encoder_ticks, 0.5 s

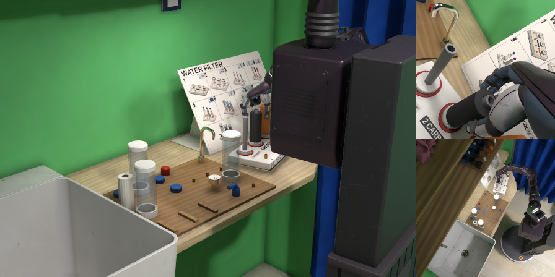R joints 84 76 -108 67 129 -40 -54, 485 -484 136, 0 -1 -100, 92 40 -1, 50, tips 12 8 105, 20 70 105, 5 70 105, -9 35 48, -18 34 44. Torso joints 719. Base. Camera -425 1012 733, 55 -75 -36, -81 -59 0
3005,2918,818,2810,3518,1593,1438,50,12,8,105,20,70,105,5,70,105,-9,35,48,-18,34,44,719,0,0,2048

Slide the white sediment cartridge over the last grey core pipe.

3006,2918,818,2811,3518,1593,1438,54,12,6,105,20,72,105,5,72,105,-8,34,55,-17,33,49,719,0,0,2048
